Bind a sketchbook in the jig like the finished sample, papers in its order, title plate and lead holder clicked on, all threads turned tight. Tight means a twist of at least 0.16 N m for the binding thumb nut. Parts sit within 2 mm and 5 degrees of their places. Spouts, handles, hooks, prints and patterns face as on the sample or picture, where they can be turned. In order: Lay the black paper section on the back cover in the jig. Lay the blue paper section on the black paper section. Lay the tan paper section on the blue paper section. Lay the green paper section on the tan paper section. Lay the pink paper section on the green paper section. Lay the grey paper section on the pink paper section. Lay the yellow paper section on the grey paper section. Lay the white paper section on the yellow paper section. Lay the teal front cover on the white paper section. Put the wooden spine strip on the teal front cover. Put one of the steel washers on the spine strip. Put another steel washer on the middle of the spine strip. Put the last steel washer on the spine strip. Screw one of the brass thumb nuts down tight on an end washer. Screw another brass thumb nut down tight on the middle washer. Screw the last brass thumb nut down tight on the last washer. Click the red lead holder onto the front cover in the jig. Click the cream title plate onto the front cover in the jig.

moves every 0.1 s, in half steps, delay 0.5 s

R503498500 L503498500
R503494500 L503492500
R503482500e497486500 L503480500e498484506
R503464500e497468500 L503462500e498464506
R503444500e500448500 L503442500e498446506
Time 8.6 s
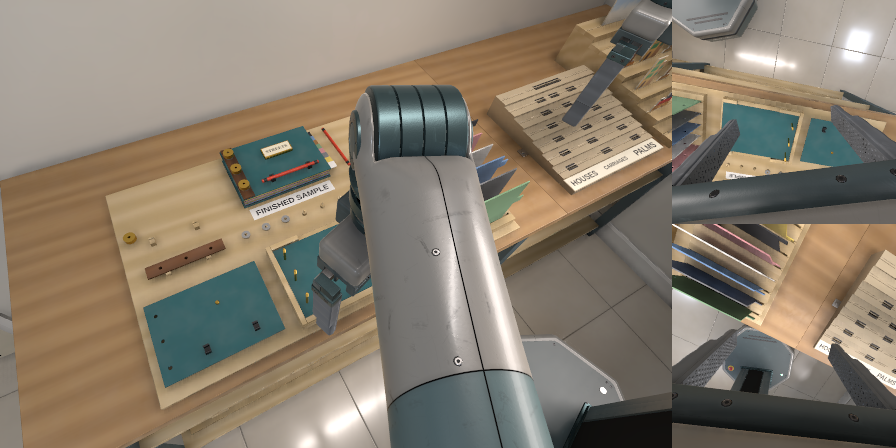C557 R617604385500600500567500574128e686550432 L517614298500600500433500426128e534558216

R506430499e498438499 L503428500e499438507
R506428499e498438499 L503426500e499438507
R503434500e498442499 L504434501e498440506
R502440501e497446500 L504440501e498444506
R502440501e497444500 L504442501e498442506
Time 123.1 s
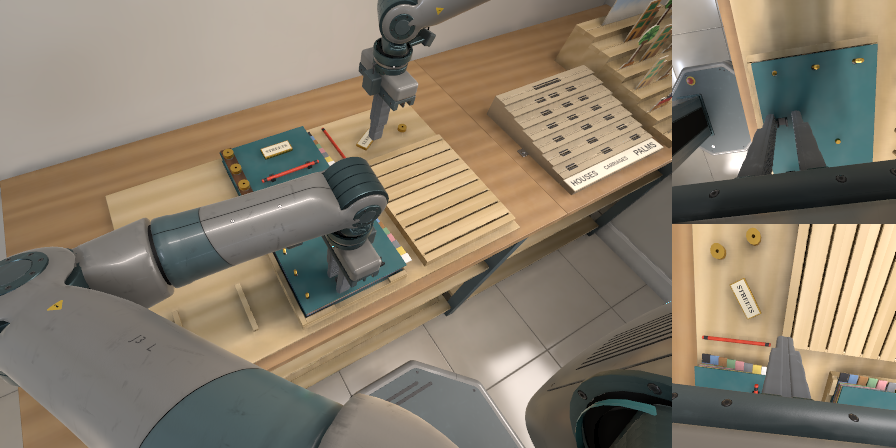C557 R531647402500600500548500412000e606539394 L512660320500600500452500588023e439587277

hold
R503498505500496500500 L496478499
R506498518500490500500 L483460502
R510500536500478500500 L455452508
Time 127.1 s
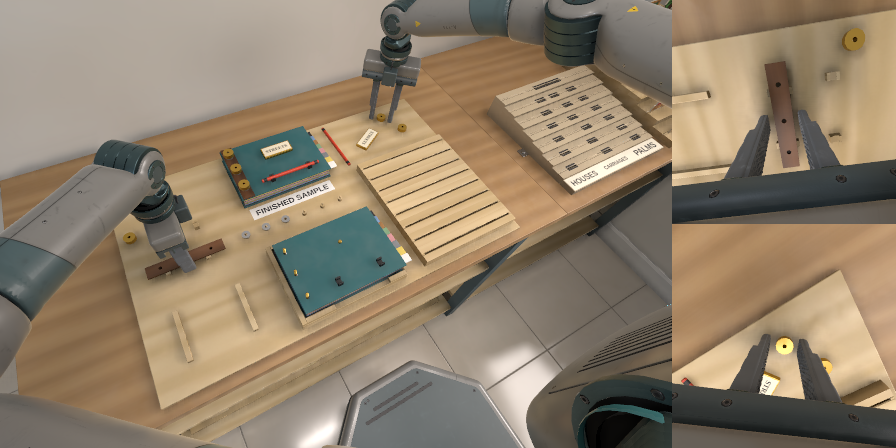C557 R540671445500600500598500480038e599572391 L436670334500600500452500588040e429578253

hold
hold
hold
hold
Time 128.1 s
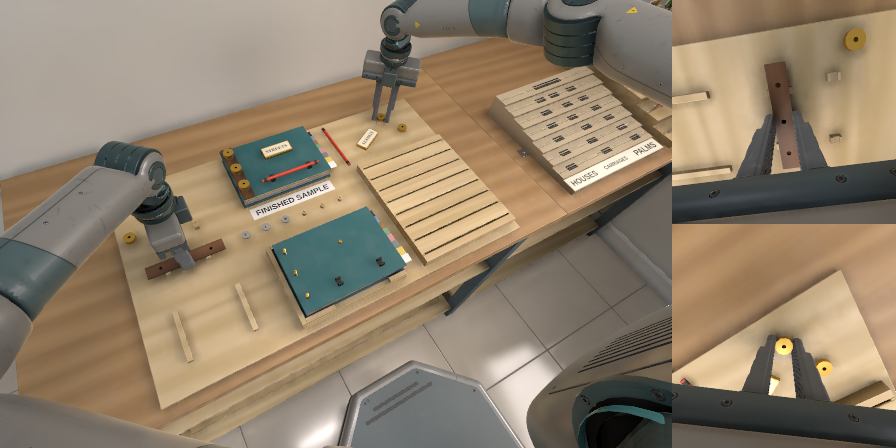C557 R540672445500600500598500480023e600572391 L436670334500600500452500588025e429578253

R512430369498456499500 L552428496500456500500
R512454366498454499500 L555454495500454500500
R512478363497454500500 L557476496498452499500e502498517
R509490364497454500500 L558488498500452500500e502498517
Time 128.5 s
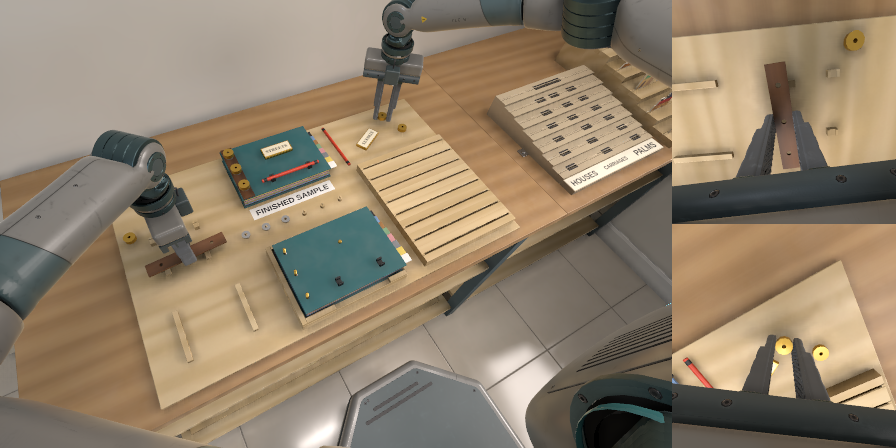C557 R540663437500600501599500490023e609560395 L439662334500600500443500582025e428574251

R509496364497454500500 L558494498500452500500
R510496365498454499500e494482498 L557498496500452500500
R511498368498454499500e490484497 L557498496498452499500
R508498374498456499500e481484495 L558500495498452499500
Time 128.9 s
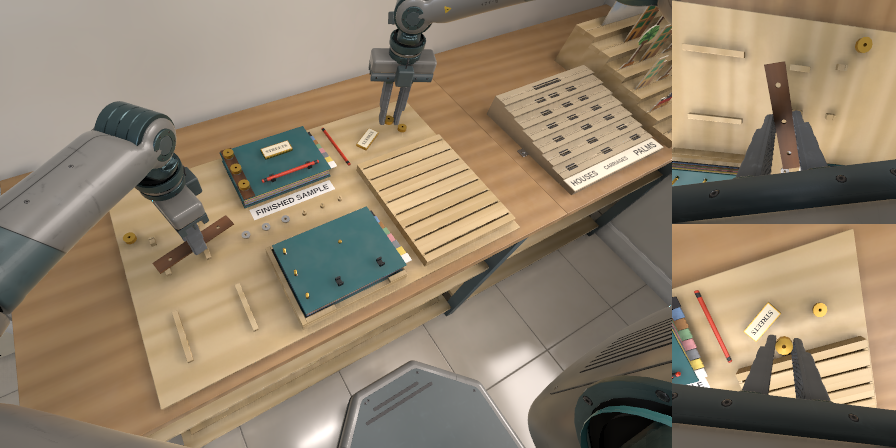C557 R541653418500600501599500512023e617549397 L447652333500600500426499567025e427572251

R508498394498464499500e481488495 L557498496500452500500
R508498419498472499500 L557498496500452500500
R506498448 L557498496501452498500
R504498473499490502500 L557498496501452498500
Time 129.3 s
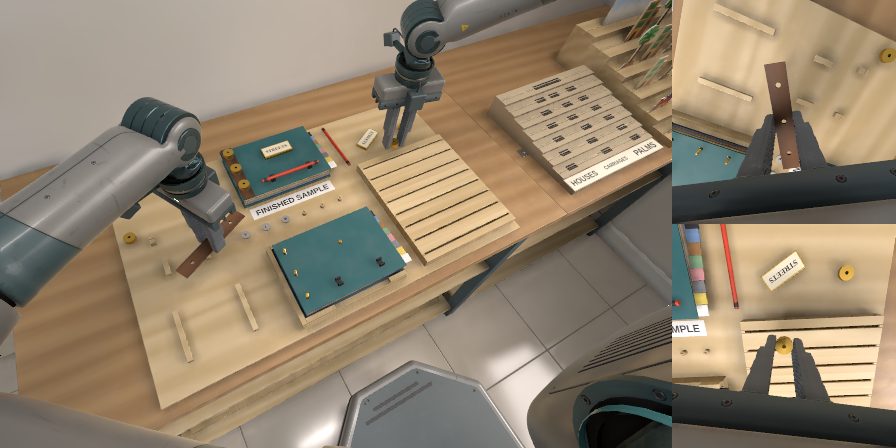C557 R542653398500600501593500536023e618545397 L455651333500600500411499546025e428572254

L557498496500452500500
L557498496500452500500
L558498498500452500500
R503498500500500500500 L558498498500452500500
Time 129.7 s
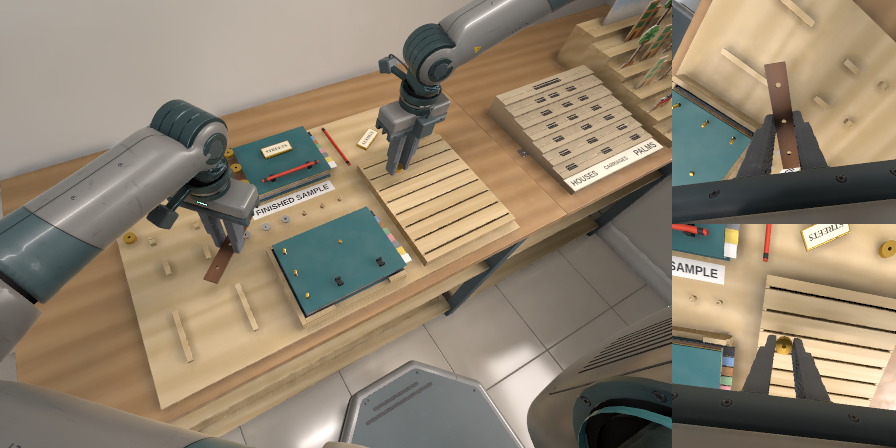C557 R543653382500600500585499553023e615543396 L464651333500600500403500523025e429574256

L557498496500452500500
L555502495500452500500
L555506495500454500500
L552512496500456500500
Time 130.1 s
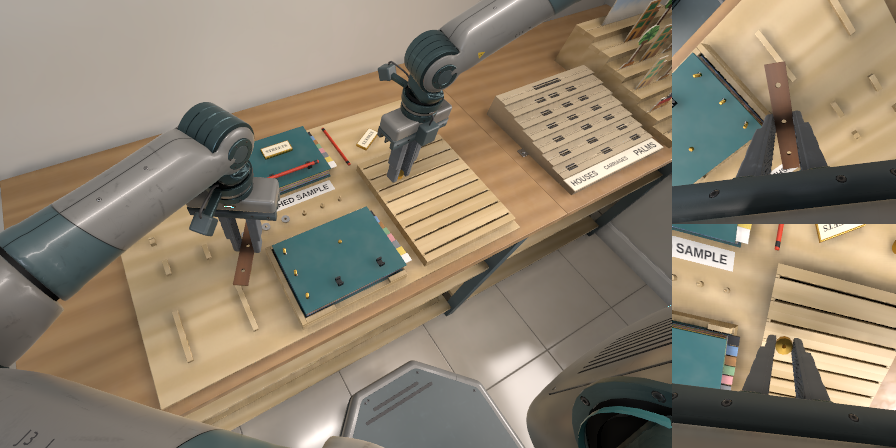C557 R543653380500600500583500555023e615543396 L472651332500600500400500497025e430577259

L544514496500464500500
L534514499500472500500
hold
R502498497 L511504499
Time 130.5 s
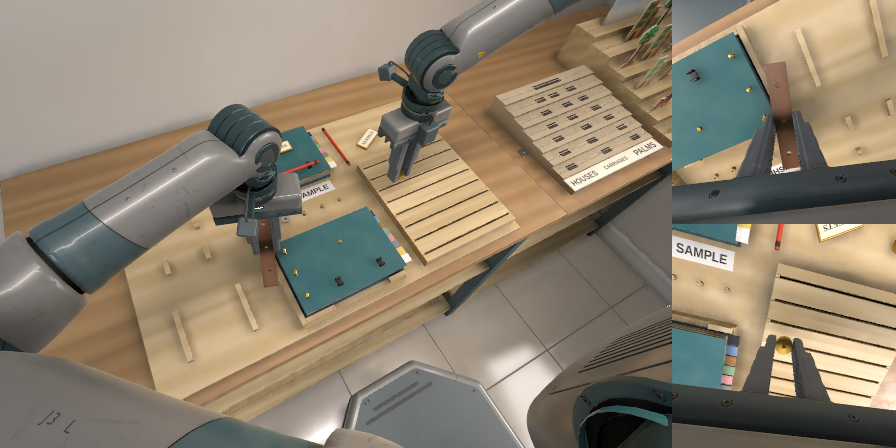C557 R543653380500600500583500555023e615543396 L480651332500600500404500472025e432580263

hold
L504498498
hold
hold
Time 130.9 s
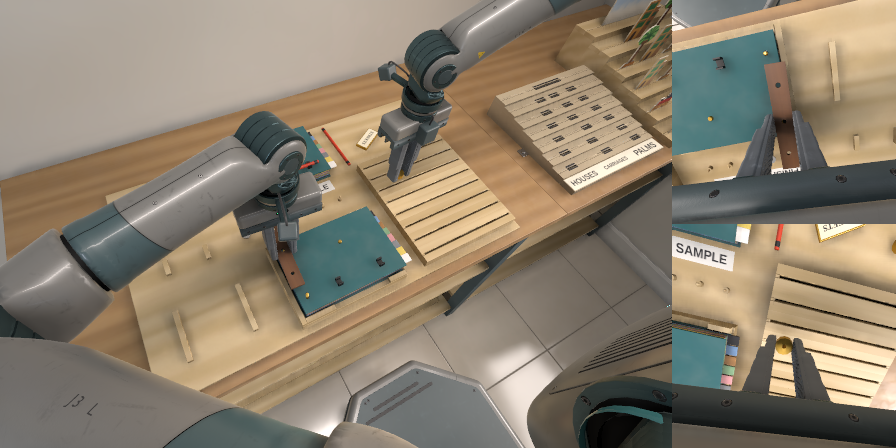C557 R543653380500600500583500555023e615543396 L486654331500600500411500454025e433583266

hold
hold
R500500500
hold
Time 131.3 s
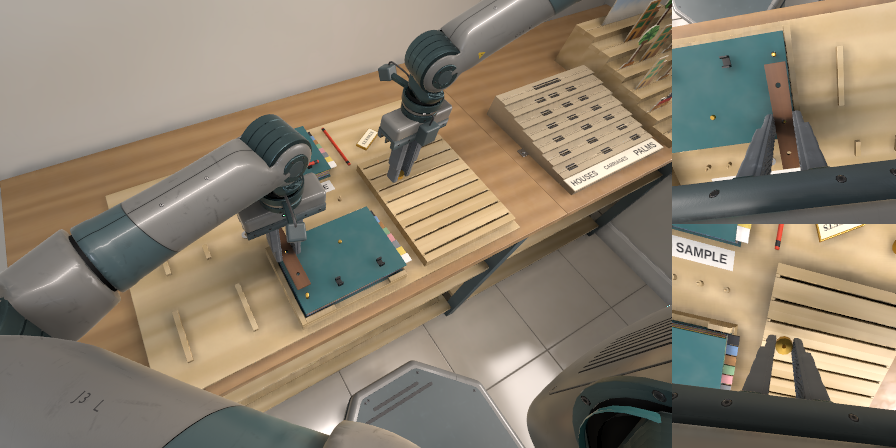C557 R543653380500600500583500555023e615543396 L487654331500600500412500452025e434583266

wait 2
R503498500 L504498495
L509498489
L515500478
L519500469e496498489
L521502463
L521500461
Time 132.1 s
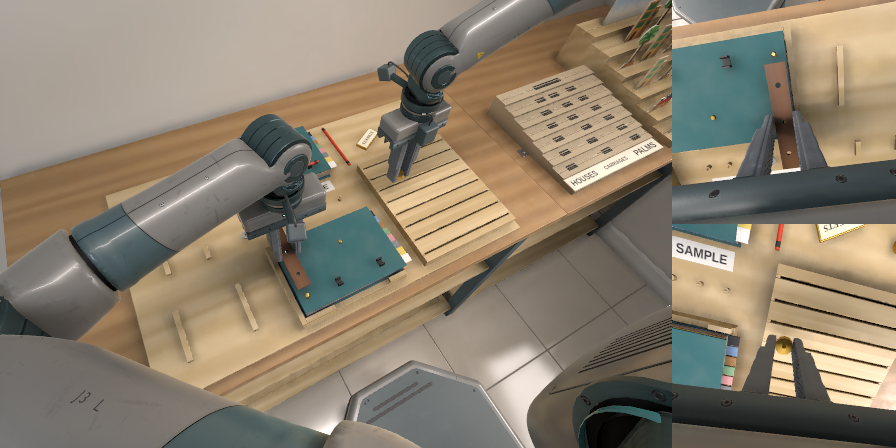C557 R543653380500600500583500555023e615543396 L487654331500600500412500452025e434583266

L519500467
L514500476
L510502485498500499500
L506504492
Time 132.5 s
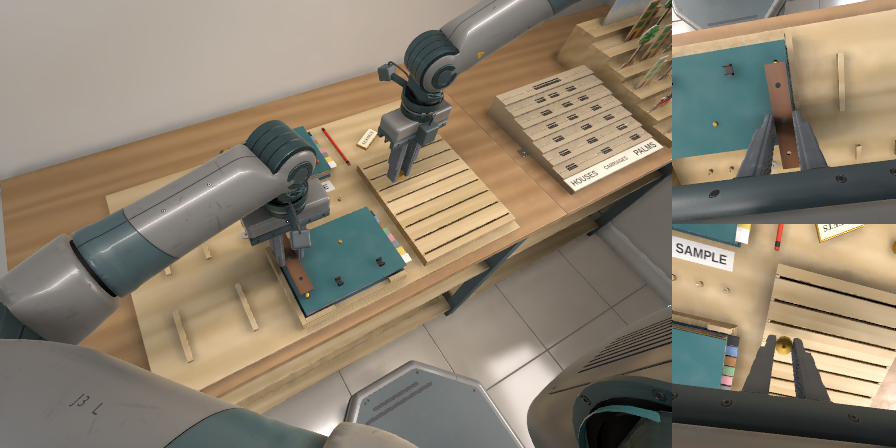C557 R543653380500600500583500555023e615543396 L489654328500600500412500452025e433583264

L504508495
L504510498
L503510500
L503508500
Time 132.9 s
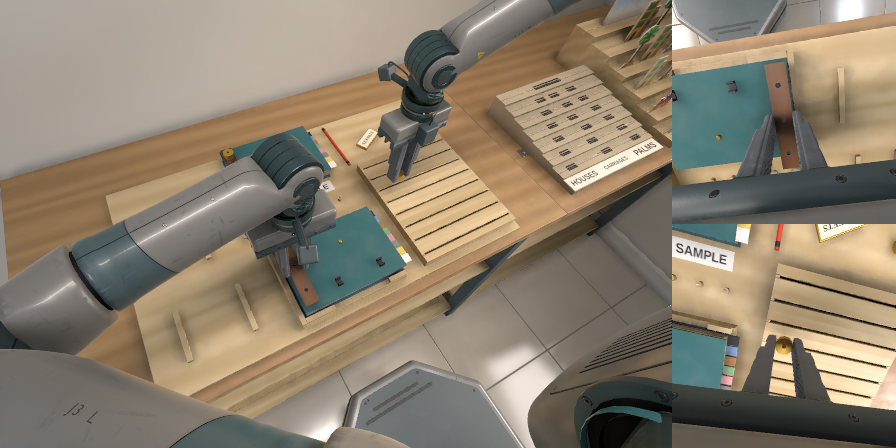C557 R543653380500600500583500555023e615543396 L491655324500600500412500452025e433584263

hold
hold
hold
hold
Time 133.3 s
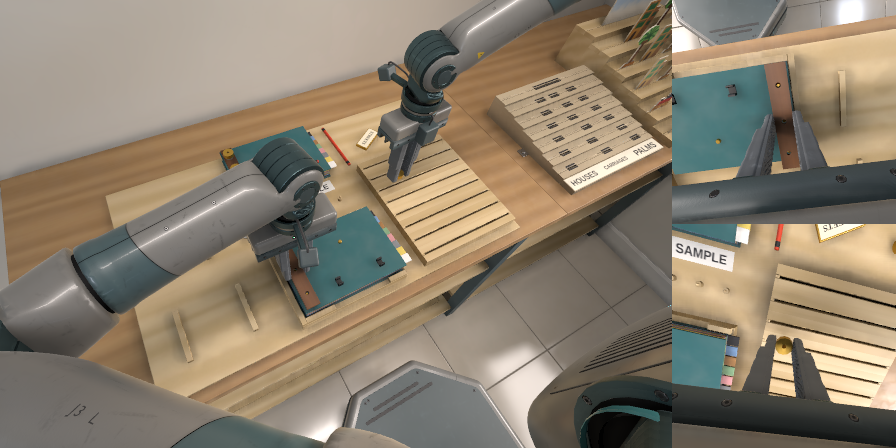C557 R543653380500600500583500555023e615543396 L492656323500600500412500452025e433585262

L501502498
L501508498
L501512498
L501514498
L501512498502500501500
hold
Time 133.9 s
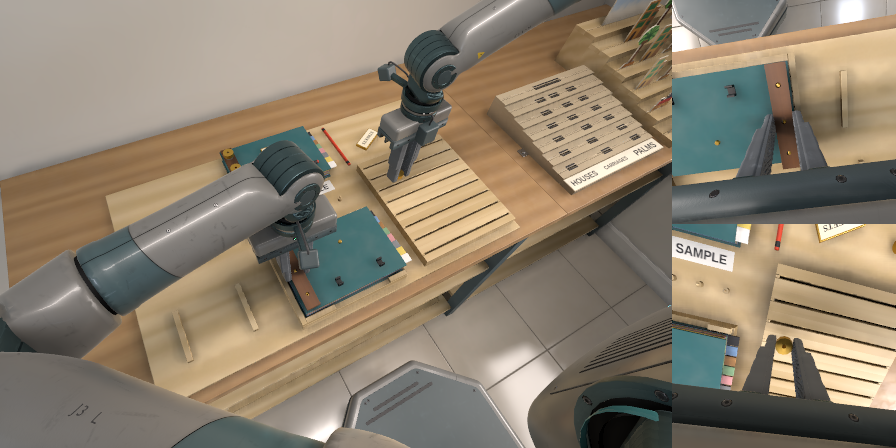C557 R543653380500600500583500555023e615543396 L492657323500600500412500452025e433585262

L503502500
L503498500500500500510
L503498500500500500509
hold
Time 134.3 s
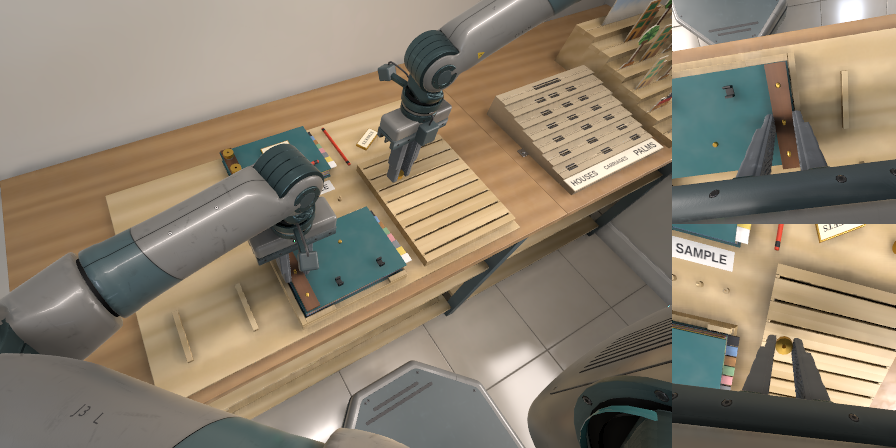C557 R543653380500600500583500555023e615543396 L492659323500600500412500452025e433586262

hold
hold
hold
L501478498
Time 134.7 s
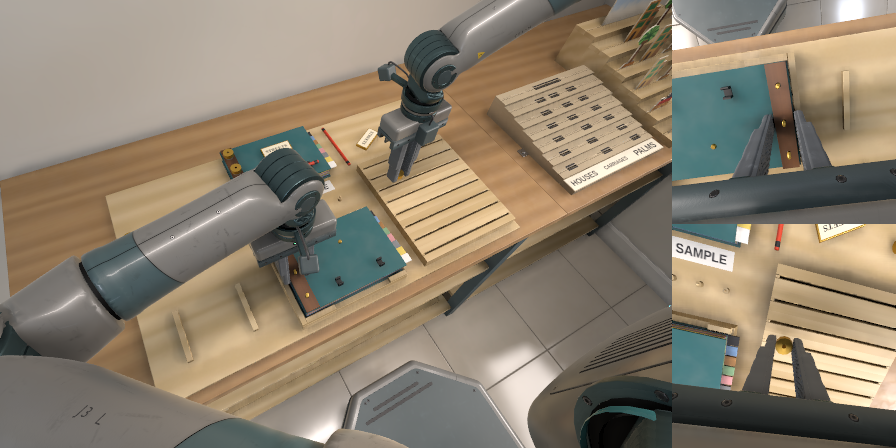C557 R543653380500600500583500555023e615543396 L492660323500600500412500452035e433587262

L499458502
L486450514
L469456529
L443472552
L421484573
L406498586e501480524
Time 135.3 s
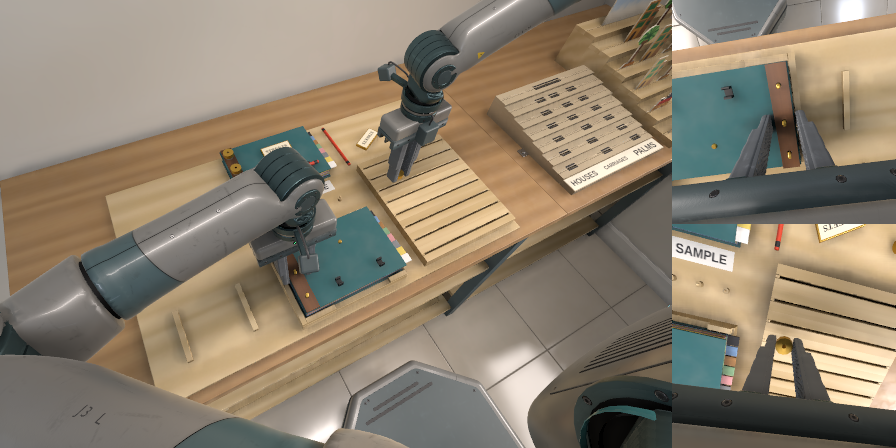C557 R543653380500600500583500555023e615543396 L491658323500600500412500452034e433586262

L400508594
L402524591
L410542581
L430556562
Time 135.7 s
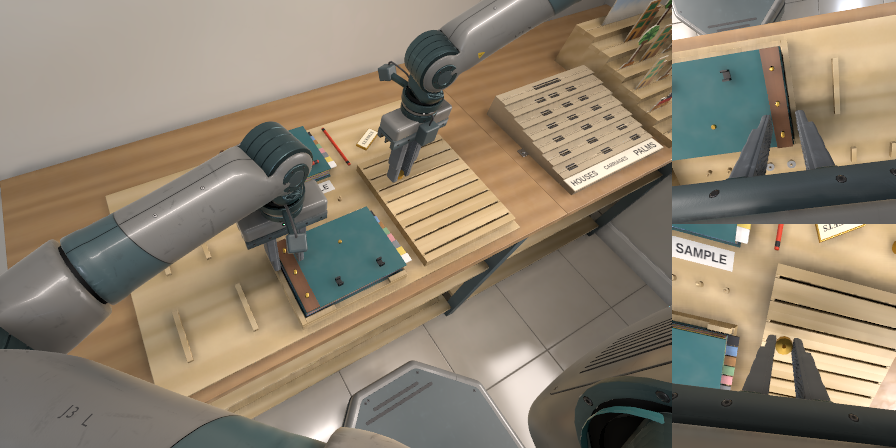C557 R543653380500600500583500555023e615543396 L485653330500600500412500452034e432582263

L455564541
L475558521
L491546508
hold
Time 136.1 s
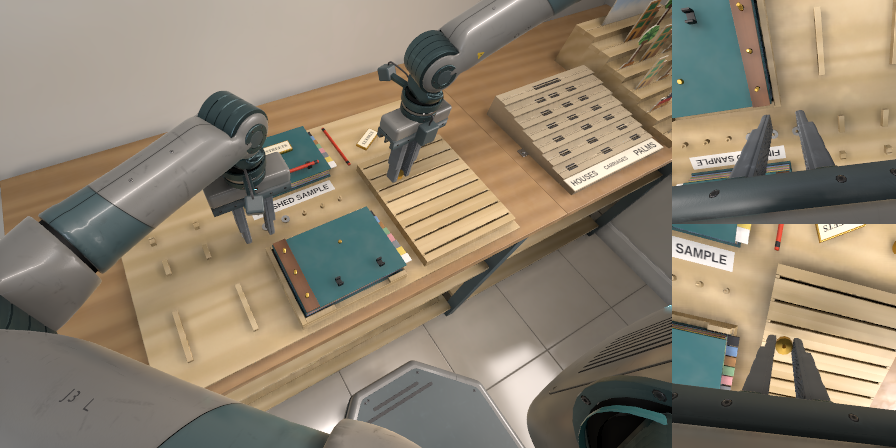C557 R543653380500600500583500555023e615543396 L470655344501600499412500452034e433581268

hold
hold
hold
hold
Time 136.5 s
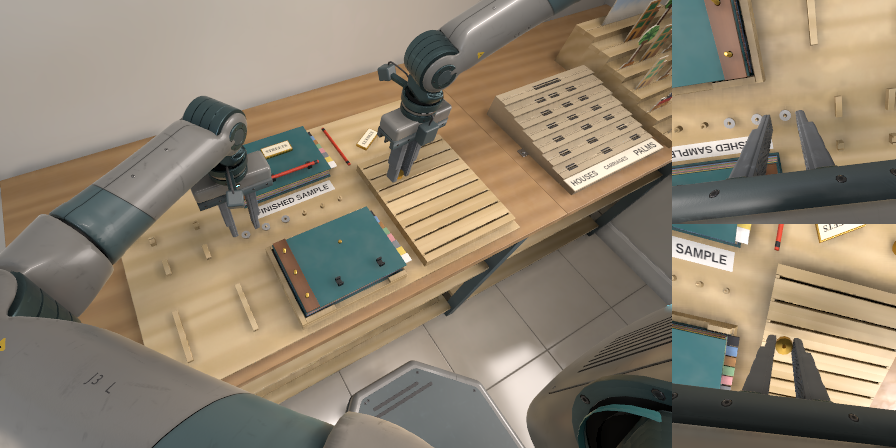C557 R543653380500600500583500555023e615543396 L464665349501600500412500453034e435584270

L501508498
L501516498
L501522498
L503524500
hold
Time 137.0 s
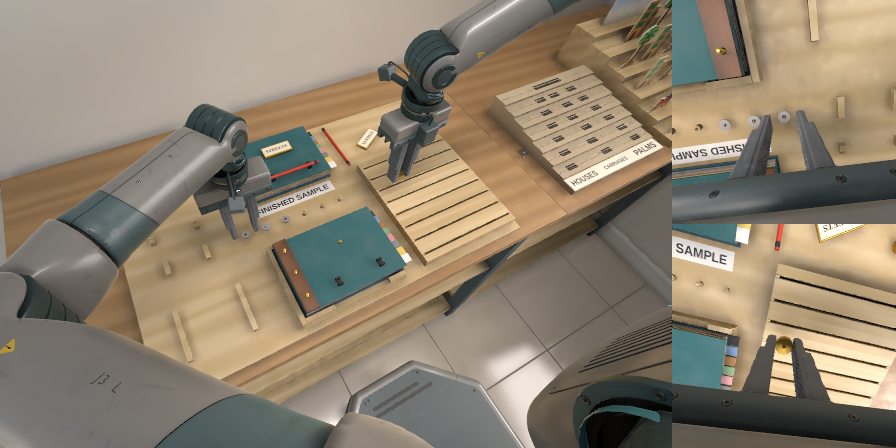C557 R543653380500600500583500555023e615543396 L464666349500600500412500452034e436585270

hold
L501502498
hold
L501498498500500500466
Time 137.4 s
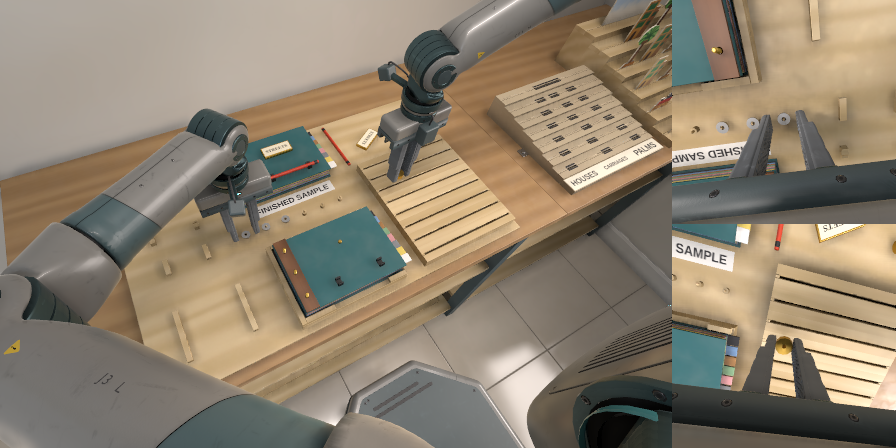C557 R543653380500600500583500555023e615543396 L464669349500600500412500452034e436587270

hold
hold
hold
hold
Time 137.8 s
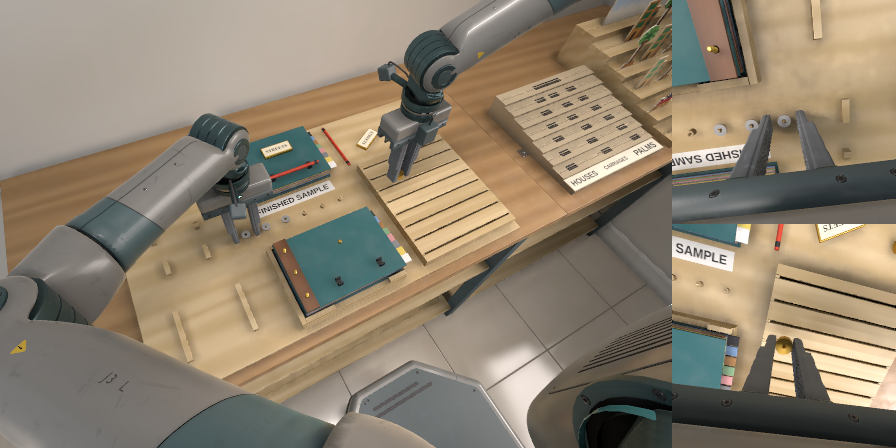C557 R543653380500600500583500555023e615543396 L464671349500600500412500452034e437588270

hold
L505480497
L512460494e495480503
L531430484e488466498
L555410470
L582410455
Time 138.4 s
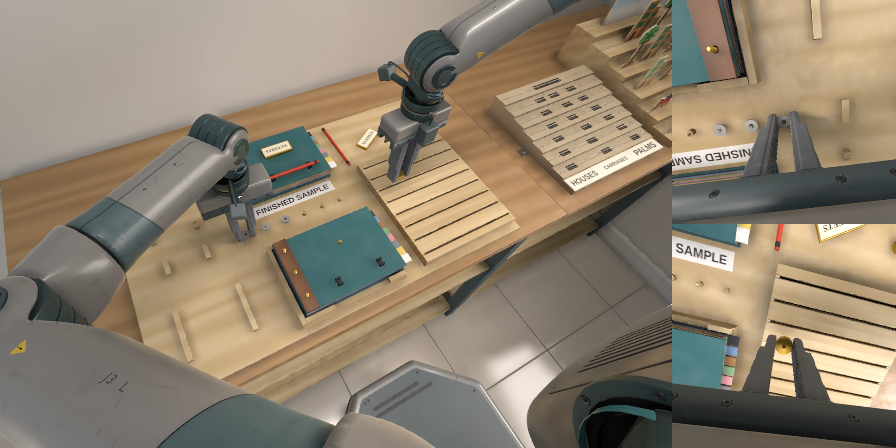C557 R543653380500600500583500555023e615543396 L463671349500600500412500452017e436588270

L599426446
L595456448
L576480459
L550496473
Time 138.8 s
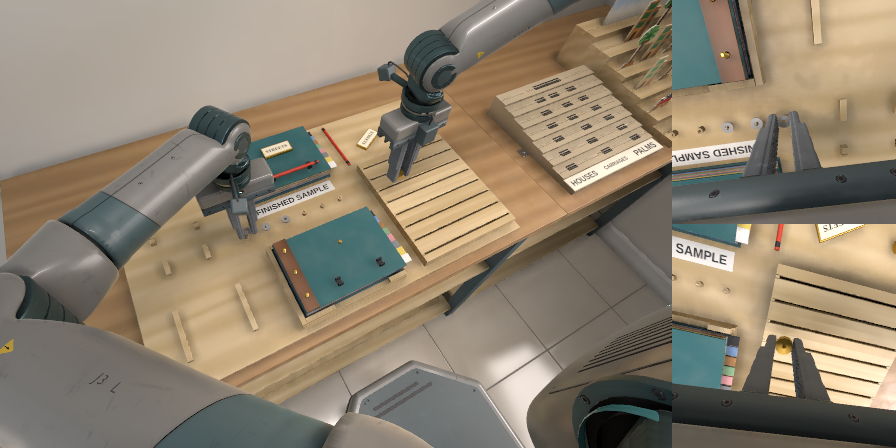C557 R543653380500600500583500555023e615543396 L467663348500600501412500452017e435584269

R501498498 L527502486
hold
hold
hold
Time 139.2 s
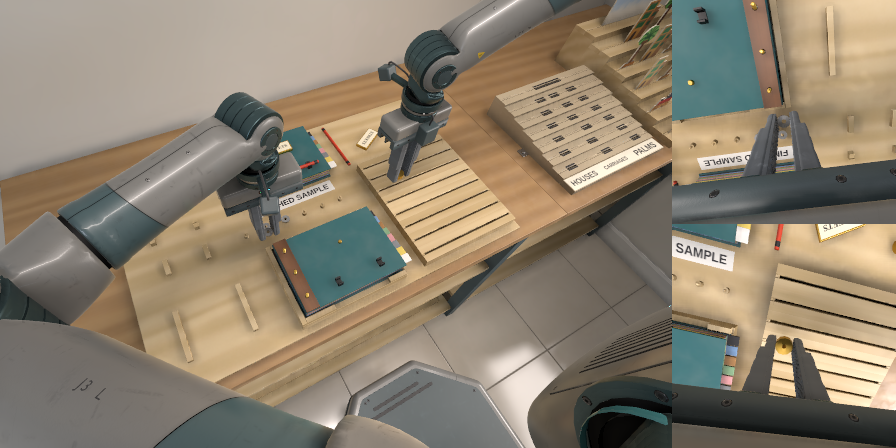C557 R543653380500600500583500555023e615543396 L480654340500600501412500452017e434582269

hold
L506500492
L510500485
L514502476
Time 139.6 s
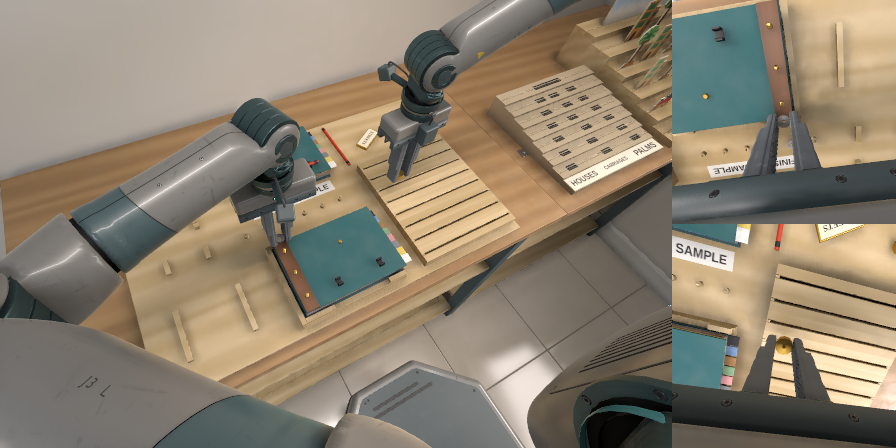C557 R543653380500600500583500555023e615543396 L483654339500600500412500452017e435582269

L517502472
L513502477
L510502485
L505504494
L502508497
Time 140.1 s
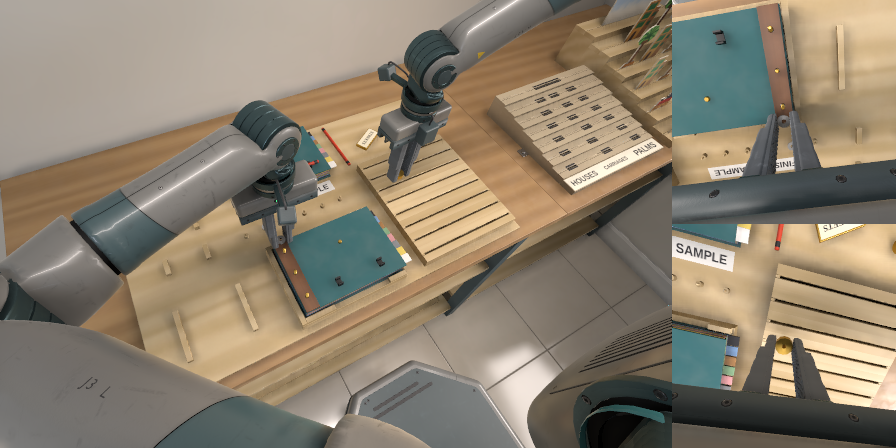C557 R543653380500600500583500555023e615543396 L484655337500600500412500452017e434583268

L501508498
L501508498
hold
hold
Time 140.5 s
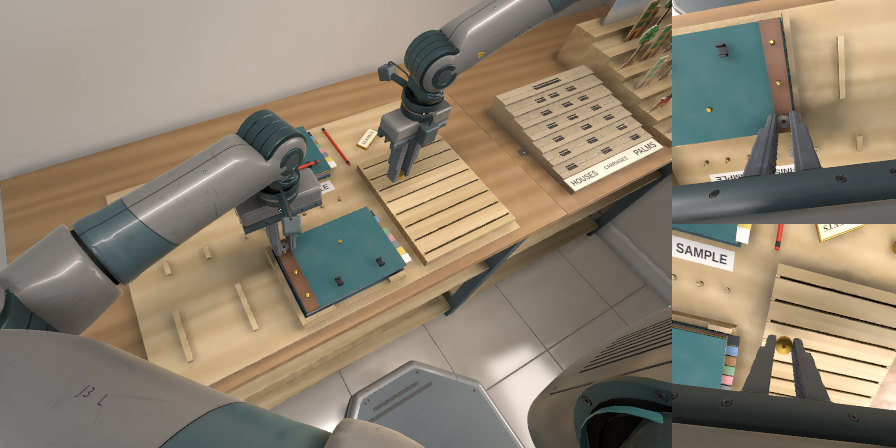C557 R543653380500600500583500555023e615543396 L486655334500600500412500452017e434584267

hold
hold
L503502500
L503508500
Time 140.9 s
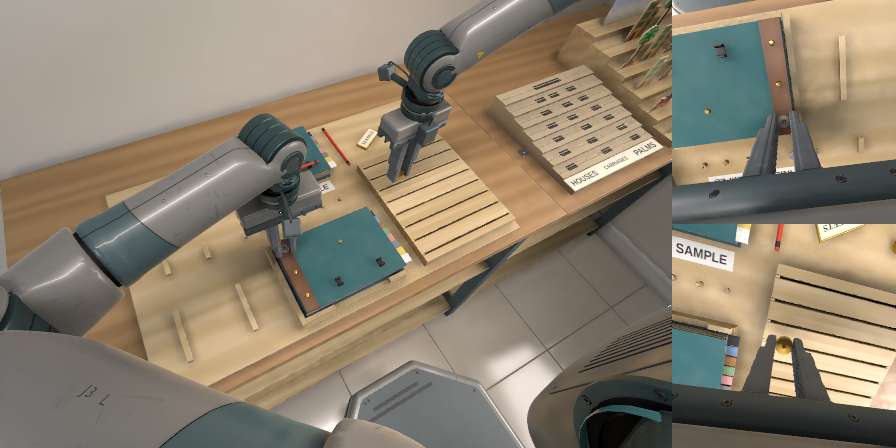C557 R543653380500600500583500555023e615543396 L486657334500600500412500452017e434584267

L503510500
L501508498
L501504498
L501502498500498500510
L501500498500498500509
hold
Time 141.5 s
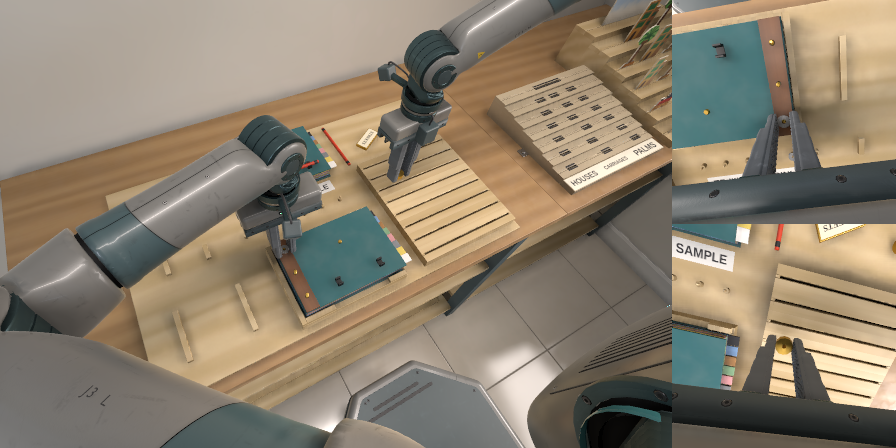C557 R543653380500600500583500555023e615543396 L486658334500600500412500452017e434585267

L503498500
hold
hold
L502480501
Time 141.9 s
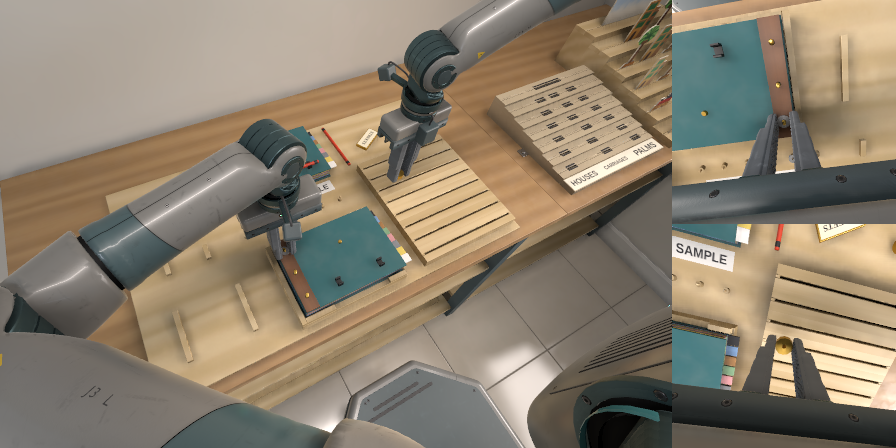C557 R543653380500600500583500555023e615543396 L486659334500600500412500452027e435585267

L499464504e495476509
L488452521
L476458540
L462480567
L450506585
L448532591
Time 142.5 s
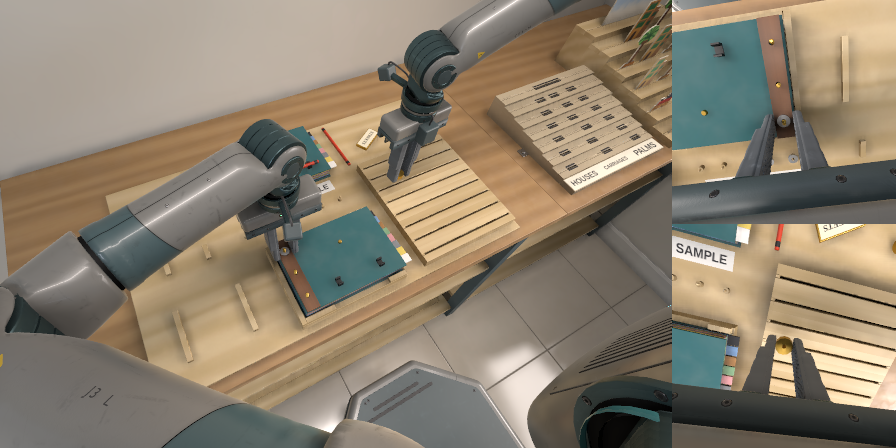C557 R543653380500600500583500555023e615543396 L486658334500600500412500452026e434584267

L452548582
L465558559
L479560537503500502506
L489552517
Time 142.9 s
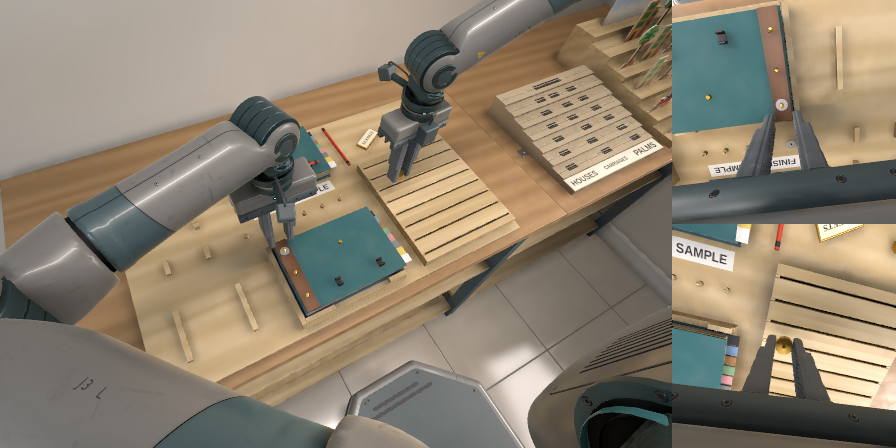C557 R543653380500600500583500555023e615543396 L482653341500600500412500452026e435581271

L497540508
hold
L502510501
hold
